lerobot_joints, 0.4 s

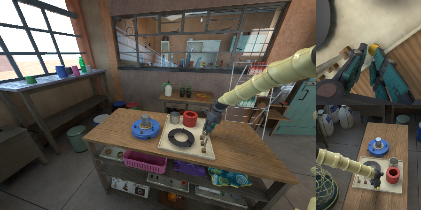R joints 146 31 -5 98 -17 -43 -23, 733 -475 908, 7 17 -98, 21 -97 -15, 17. Torso joints 554. Camera 142 -14 1434, 89 -12 -44, -13 -99 0
{"j1.pos": 145.7, "j2.pos": 30.9, "j3.pos": -5.4, "j4.pos": 98.4, "j5.pos": -16.8, "j6.pos": -42.6, "j7.pos": -22.7, "grip.pos": 15, "t1.pos": 554.2}

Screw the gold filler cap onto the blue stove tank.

{"j1.pos": 144.8, "j2.pos": 31.3, "j3.pos": -2.8, "j4.pos": 97.6, "j5.pos": -23.3, "j6.pos": -44.2, "j7.pos": -33.7, "grip.pos": 22, "t1.pos": 554.3}
